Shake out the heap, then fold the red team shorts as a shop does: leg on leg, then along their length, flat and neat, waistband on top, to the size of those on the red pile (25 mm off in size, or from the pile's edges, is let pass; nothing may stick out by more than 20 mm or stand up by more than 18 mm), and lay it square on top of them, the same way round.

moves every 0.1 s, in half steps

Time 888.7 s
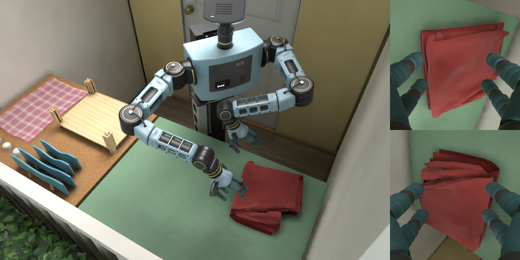C547 R521772416551585483420553526070t519457631i519543631m481543631r481457632e427709461 L540772475544588485584453472069t519543631i519457631m481457631r481543631e591709490

R500496500500500500500
hold
hold
R508498500499496501500t500505500i500495500m500494500r500505500
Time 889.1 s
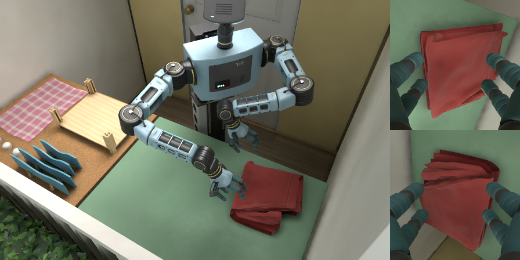C547 R521772416551585483420553526070t519457631i519543631m481543631r481457632e427709461 L540772475545588486584453472069t519543631i519457631m481457631r481543631e591708490

R514498497494490503500t500511500i500489500m500488500r500511500
R526498495489484503500t500511500i500489500m500488500r500511500
R534500492486478503500t500510500i500489500m500490500r500511500
R543500489482472504500t500507499i500490498m500490499r500510498
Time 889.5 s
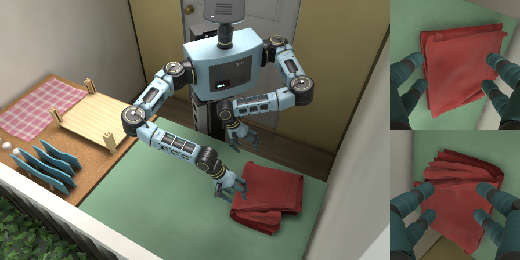C547 R525772414551584483417553516045t519470631i519531632m481530631r481469632e430709460 L540772475545588486584453472069t519543631i519457631m481457631r481543631e591708490

R550500485479468504500t500503500i500496500m500497500r500504500
R554500484476464507500t500507499i500489498m500490498r500511498
R560502484474462505500t500499500i500501500m500501500r500499500
R561502483473460507500t500499500
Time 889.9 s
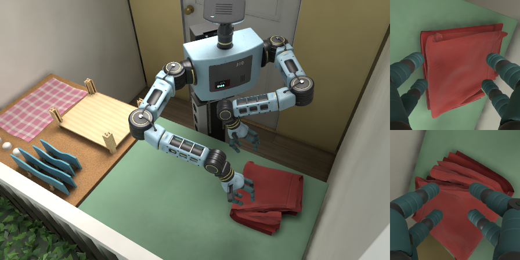C547 R533772411552584483414551493035t519474631i519525630m481525630r481475630e437710456 L540772475545588486584453472069t519543631i519457631m481457631r481543631e590708490

R564502483472460505500m500504501
R564502483472460505500t500499500
R564502483472460505500
R564502483472458505500
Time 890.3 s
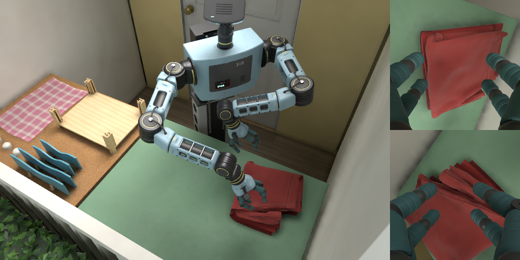C547 R543773408553583482417546468040t519472631i519528631m481528631r481472631e446712453 L540772475545588486584453472069t519543631i519457631m481457631r481543631e590708490

R564502483473458507500
R564504483473460507500
R564506483472460505500
R565508484472462505500
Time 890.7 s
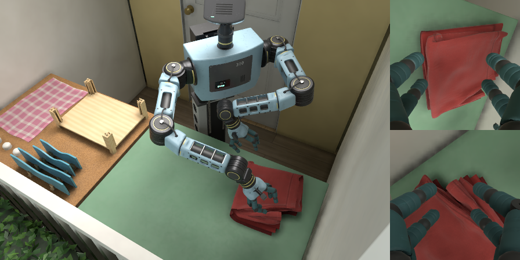C547 R553774405554582483426537444040t519472631i519528631m481528631r481472631e456713451 L541772475545588486584453472069t519543631i519457631m481457631r481543631e590708490

R564510486472460505500
R564512486470462507500
R565514484469460505500
R565518484469462505500
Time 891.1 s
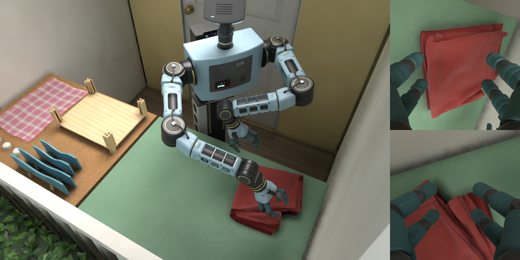C547 R563776402556581482439525424040t519472631i519528631m481528631r481472631e466716451 L541772475545588486584453472069t519543631i519457631m481457631r481543631e590708490

R565520484472462505500
R564520486472462505500
R562522487472464505500
R555520488474466505500
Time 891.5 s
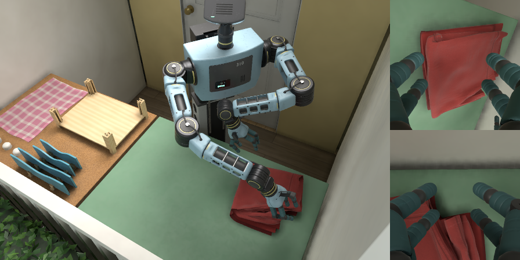C547 R573779399557580482456511411040t519472631i519528631m481528631r481472631e478719453 L541772475545588486584453472069t519543631i519457631m481457631r481543631e590708490

R548518489477472505500
R538514494482478504500
R530510496486482503500
R518506499
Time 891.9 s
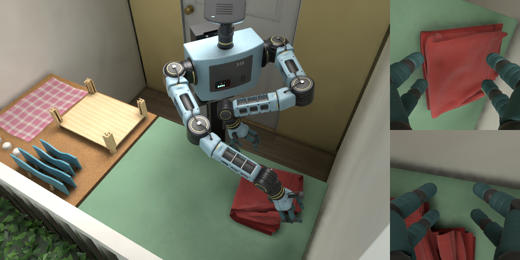C547 R579782398558579482468501405040t519472631i519528631m481528631r481472631e489721456 L541772475544588486584453472069t519543631i519457631m481457631r481543631e590708490

hold
hold
hold
hold
hold
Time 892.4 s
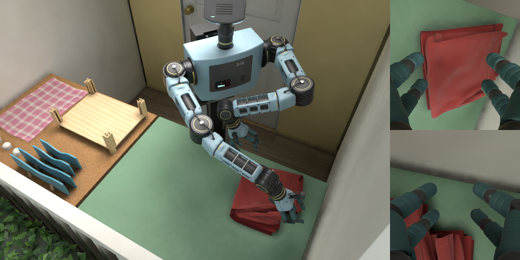C547 R580782397558579481469500405040t519472631i519528631m481528631r481472631e492722457 L541772475544588486584453472069t519543631i519457631m481457631r481543631e590708490

R496498513499500499500t500505500i500496500m500495500r500504500
R490500524
R481504538t500505500i500496500m500495500r500504500
R474510550t500504500i500496500m500495500r500504500
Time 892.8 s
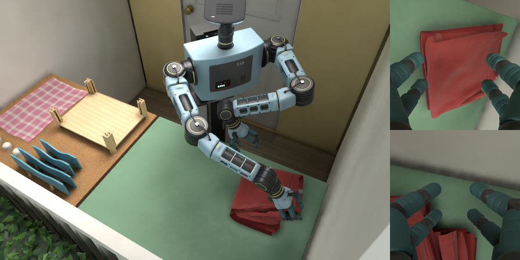C547 R578782400558579481469500405031t519477631i519524631m481523631r481476631e487722456 L541772475544588486584453472069t519543631i519457631m481457631r481543631e590708490

R472518558t500504500i500496500m500495500r500504500
R471524559500500500500t500504500i500496500m500495500r500504500
R471530556t500504500i500496500m500495500r500504500
R472534549t500504500i500496500m500495500r500504500
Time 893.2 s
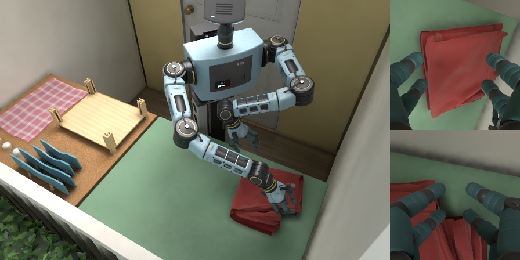C547 R574786409558579480469499405021t519482631i519519631m481517631r481481631e477721453 L541772475544588486584453472069t519543631i519457631m481457631r481543631e590708490

R475540541t500504500i500496500m500495500r500504500
R478546532t500504500i500496500m500495500r500504500e482512501
R484542524t500504500i500496500m500495500r500504500
R487536518500500500500t500504500i500496500m500495500r500504500
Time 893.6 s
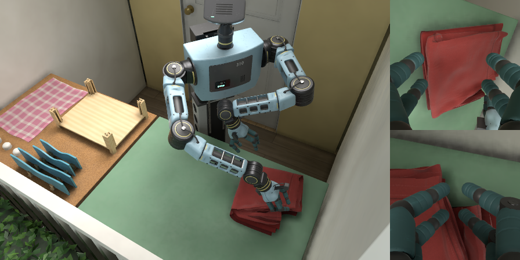C547 R571793413559579480469500405011t519487631i519515631m481511631r481485631e473723453 L541772475544588486584453472069t519543631i519457631m481457631r481543631e590708490

R493522513t500504500i500496500m500495500r500504500
R496512507t500504500i500496500m500495500r500504500
Rt500504500i500496500m500495500r500504500
Rt500505500i500496500r500504500
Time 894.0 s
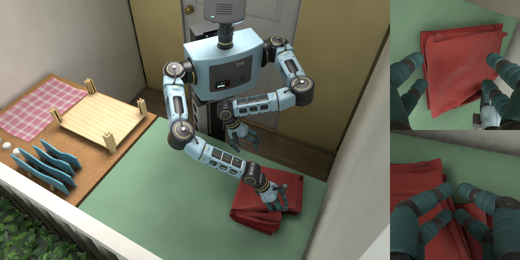C547 R570796414558579480469500405002t519492631i519510631m481506631r481490631e472724453 L541772475544588486584453472069t519543631i519457631m481457631r481543631e590708490

Rt500504500i500496500r500504500
Ri500496500r500504500
Ri500496500r500505500
R500500503i500499500m500497499r500501500
R499504499t500504498i500495498m500493497r500505498
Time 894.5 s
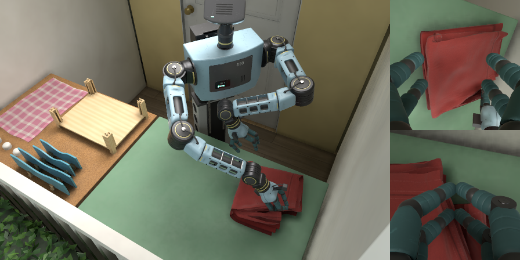C547 R570796414558579480469500405000t519494631i519508631m481506632r481492632e472724453 L541772475544588486584453472069t519543631i519457631m481457631r481543631e590708490

R499510493t500505498
R496516487
R496520484
R493520482t500507497i500490495m500488495r500510495
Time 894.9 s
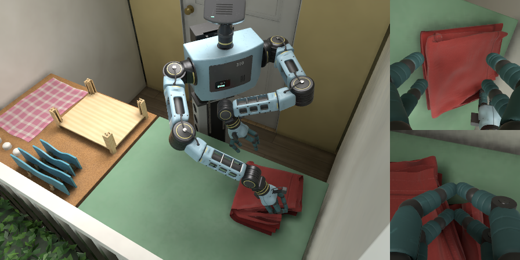C547 R569798412559579481469500405000t519496631i519508631m481505631r481492631e473726453 L541772475544588486584453472069t519543631i519457631m481457631r481543631e590708490

R492518480500500500500t500515492i500477487m500476486r500523487
R492516480t500522486i500467477m500466475r500533477
R492514480t500522486i500467477m500467475r500533477
R490510479r500533476
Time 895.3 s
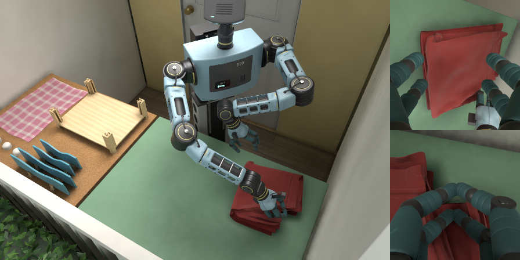C547 R568801408559579481469500405000t519497630i519507631m481503631r481493631e475728455 L541772475544588486584453472069t519543631i519457631m481457631r481543631e590708490

R490508479
R492506480
R493504482
R496500487
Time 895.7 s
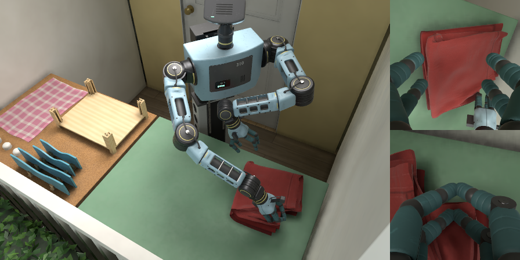C547 R567802405559579481469500405000t519497630i519507631m481503631r481493631e476730455 L541772475544588486584453472069t519543631i519457631m481457631r481543631e590708490

hold
hold
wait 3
R497500497
R494500491
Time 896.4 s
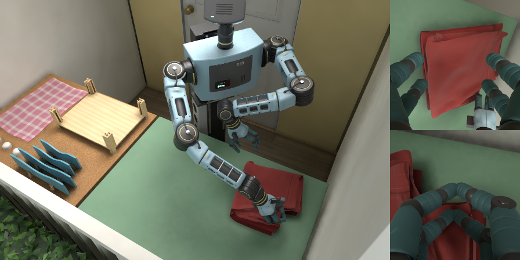C547 R567802404559579481469500405000t519497630i519507631m481503631r481493631e476730456 L541772475544588486584453472069t519543631i519457631m481457631r481543631e590708490

R493504487
R492506486
R493508487
R495508489
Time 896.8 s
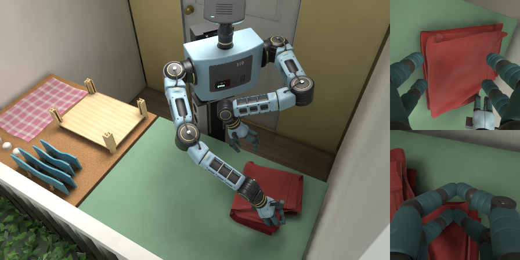C547 R566803401559579481469500405000t519497630i519507631m481503631r481493631e478731456 L541772475544588486584453472069t519543631i519457631m481457631r481543631e590708490

R497508494
hold
R499506499
hold
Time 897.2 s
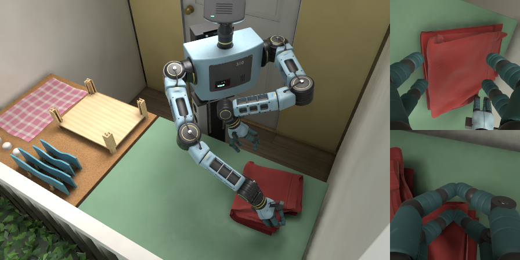C547 R566803401559579481469500405000t519497630i519507631m481502631r481493631e479732457 L541772475545588486584453472069t519543631i519457631m481457631r481543631e590708490

hold
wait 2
R499498499
R497488497t500521487i500468477m500469476r500532477
R497472494t500510493i500479486m500481486r500521486
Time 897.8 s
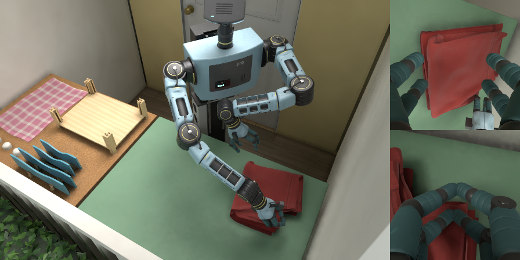C547 R566803400559579481469500405000t519497630i519507631m481502631r481493631e479731457 L541772475544588486584453472069t519543631i519457631m481457631r481543631e591708490

R497456494t500489500i500503498m500506498r500497498
R496444496t500476501i500522500m500525500r500479500
R492440494i500524501m500526501r500477501
R489438491t500483501i500520502 L500498503
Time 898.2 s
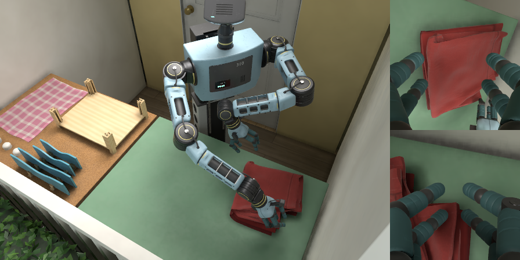C547 R565796399559579481469500405028t519477631i519521630m481520631r481479631e476727454 L541772475544588486584453472069t519543631i519457631m481457631r481543631e590708490

R486442488
R487450487
R487462490m500502500
R493476496
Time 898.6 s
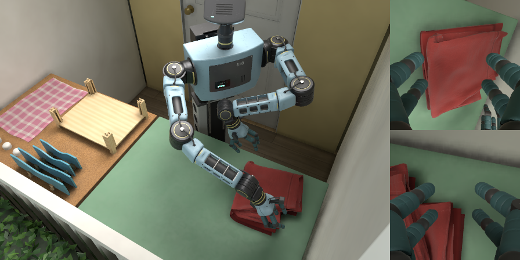C547 R563788396558579481469500405045t519470631i519530631m481530631r481470631e472724453 L541772475544588486584453472069t519543631i519457631m481457631r481543631e590708490

hold
R499494501
hold
hold
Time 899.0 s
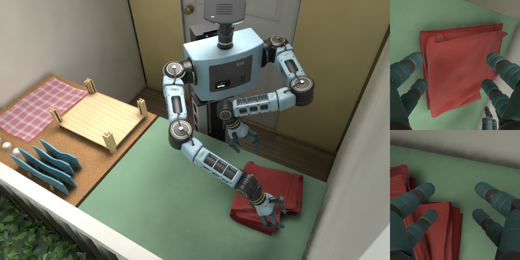C547 R562787396559579481469500405045t519470631i519531631m481530631r481470631e472723453 L541772475544588486584453472069t519543631i519457631m481457631r481543631e590708490

hold
R498498510t500505500i500495500m500495500r500505500
R495498518
R491498528t500505500i500494500m500495500
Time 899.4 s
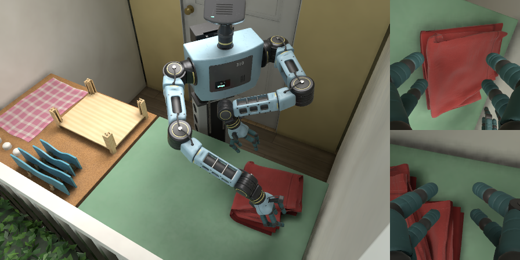C547 R562787397558579481469500405037t519474631i519527631m481527631r481473631e471723452 L541772475544588486584453472069t519543631i519457631m481457631r481543631e590708490

R488500537t500505500i500494500m500495500r500505500
R482500545t500505500i500494500m500495500r500505500
R482502553t500505500i500494500m500495500
R479502556t500505500i500494500m500495500r500504500
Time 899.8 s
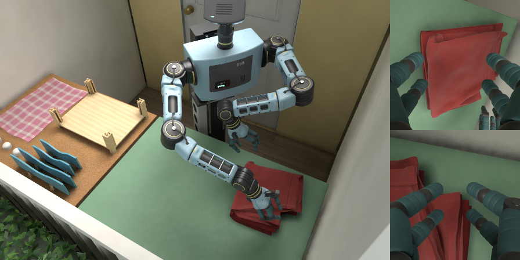C547 R559787403559579480468499405024t519480631i519520631m481521631r481478631e465721452 L541772475544588486584453472069t519543631i519457631m481457631r481543631e590708490

R479504559501498501500t500505500i500494500m500495500r500504500
R481506558t500505500i500494500m500495500r500504500e466486499
R483508558t500505500i500494500m500495500r500504500
R485512553t500505500i500494500m500495500r500504500
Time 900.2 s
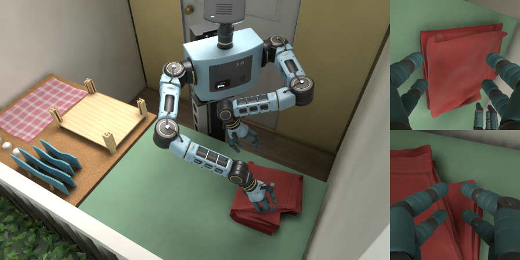C547 R556788412558579481469500405011t519486631i519513631m481515631r481483631e459719452 L540772475544588486584453472069t519543631i519457631m481457631r481543631e590708490

R485520553t500505500i500494500m500495500r500504500
R485528551t500505500i500494500m500495500r500504500
R488534548t500506500i500494500m500495500r500504500
R491536542t500506500i500495500m500495500r500504500
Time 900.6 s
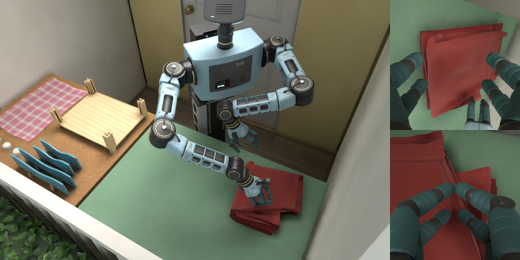C547 R554793419558579481469500405000t519493631i519507632m481510631r481487631e455720452 L540772475544588486584453472069t519543631i519457631m481457631r481543631e590708490

R492536535m500495500r500504500
R494530528m500495500r500504500
R495526521r500504500
R496522510r500504500
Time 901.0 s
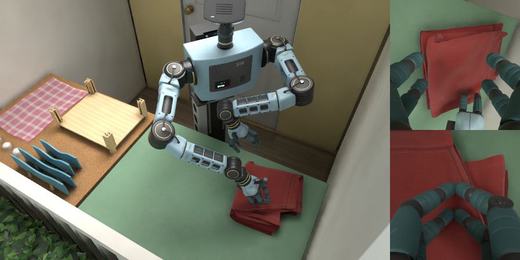C547 R553797423558579481469500405000t519494632i519507633m481505631r481491631e454723453 L540772475544588486584453472069t519543631i519457631m481457631r481543631e590708490

R497520500r500505500
R499518490t500504498i500494497m500496498r500503498
R500514483t500506497i500491496m500494497r500505497
R500508480t500514493i500479489m500482490r500516491
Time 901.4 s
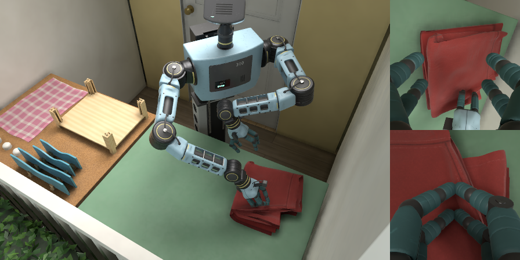C547 R553800421558579481469500405000t519495631i519506632m481505631r481492631e455724453 L540772475545588486584453472069t519543631i519457631m481457631r481543631e590708490

R499506479t500521488i500469480m500472482r500527483
R500502480t500525484i500464473m500467475r500532477
R499502479i500464473m500468476
R500500480
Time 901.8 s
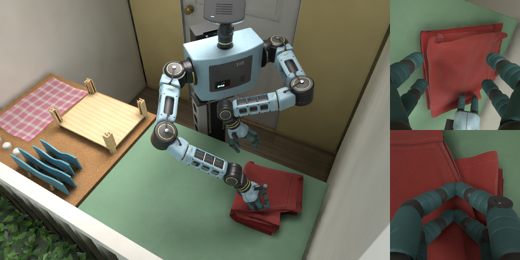C547 R553801418558579481469500405000t519496631i519506632m481503630r481493630e456724453 L540772475545588486584453472069t519543631i519457631m481457631r481543631e590708490

R499502479t500523485
R499504482
R499506484
R500506492
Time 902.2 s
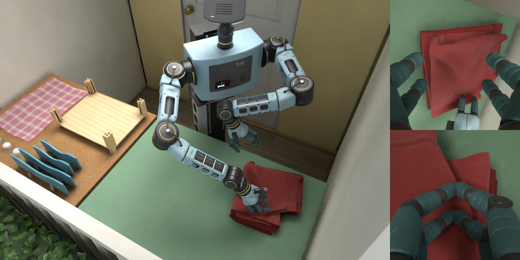C547 R552802415558579481469500405000t519496631i519506632m481502630r481493630e457725453 L541772475545588486584453472069t519543631i519457631m481457631r481543631e590708490

R501506496
hold
hold
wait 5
R500494500
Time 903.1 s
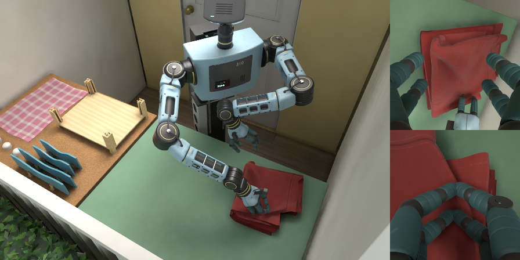C547 R552802414558579481469500405000t519496631i519506632m481502630r481493630e458725453 L540772475545588486584453472069t519543631i519457631m481457631r481543631e590708490

R500484500t500523486i500464474m500470477r500532478
R501472499t500514491i500474483m500479486r500523486
R504462499499500499500t500498497i500495494m500499496r500504496
R508456500t500486501i500511499m500514501r500490501
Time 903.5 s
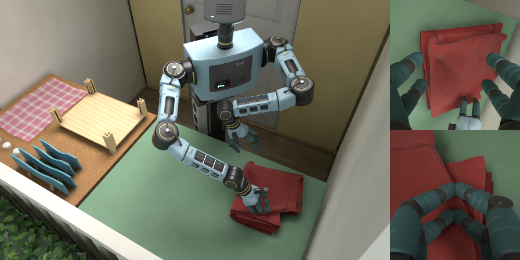C547 R553799414558579481469500405000t519494630i519505631m481504630r481493630e457724453 L541772475544588486584453472069t519543631i519457631m481457631r481543631e590708490

R513454499t500486501i500514500m500515501r500488501
R521456499
R531456501
R542460504t500499500
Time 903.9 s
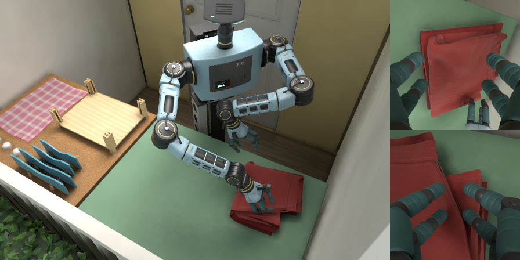C547 R555793413559579481469500405021t519481631i519518631m481518631r481482631e458721452 L540772475545588486584453472069t519543631i519457631m481457631r481543631e590708490

R549464505
R555470508
R555476508
R549482508
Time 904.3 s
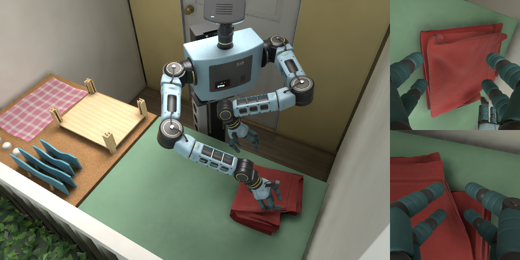C547 R563788414559579481469500405022t519481631i519519631m481519631r481481631e463719451 L541772475545588486584453472069t519543631i519457631m481457631r481543631e590708490

R541486505
R527490505
R514494503
hold
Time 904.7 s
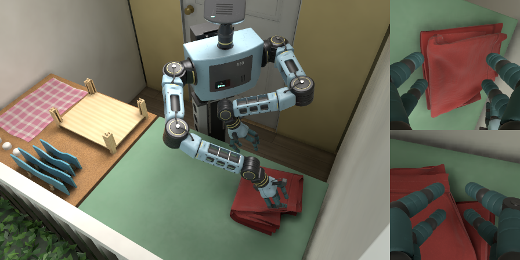C547 R568786414559579481469500405022t519481631i519519631m481519631r481481631e468719451 L541772475544588486584453472069t519543631i519457631m481457631r481543631e590708490

hold
hold
R506500509499502499500
R511502514e508498500
R518504522e514498500
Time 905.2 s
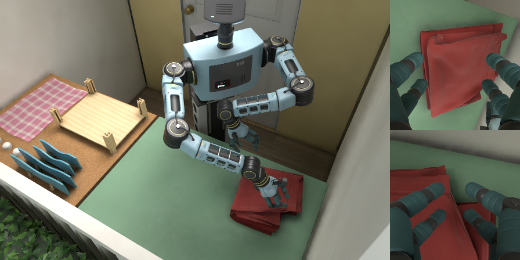C547 R569786415559578480469500405022t519481631i519519631m481519631r481481631e468719451 L541772475545588486584453472069t519543631i519457631m481457631r481543631e590708490

R524508527497500497500e520502500
R529512533e520504503
R533518537497500494500
R535522536497500494500
